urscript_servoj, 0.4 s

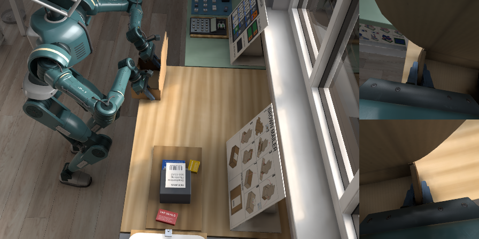R joints 75 33 -91 121 -139 91 -93, 451 -92 23, 54 -5 -84, 1 -100 6, 15. L joints 67 40 -79 125 39 -91 80, 455 120 42, 56 0 -83, -1 -100 0, 9. Torso joints 266. Base. Camera 696 -1431 1417, -5 65 -75, 99 10 2
servoj([1.3004, 0.5735, -1.5844, 2.1092, -2.4226, 1.5859, -1.6277]) # right
rq_move(221) # right
servoj([1.1675, 0.7012, -1.3828, 2.1827, 0.6884, -1.5838, 1.3916]) # left
rq_move(234) # left
set_torso([0.266])
set_base([0.000, 0.000, 0.0000])

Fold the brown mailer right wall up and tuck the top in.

servoj([1.2924, 0.5702, -1.5939, 2.1145, -2.4550, 1.5783, -1.5993]) # right
rq_move(199) # right
servoj([1.1704, 0.7028, -1.3815, 2.1837, 0.6922, -1.5848, 1.3863]) # left
rq_move(240) # left
set_torso([0.264])
set_base([0.000, 0.000, 0.0004])
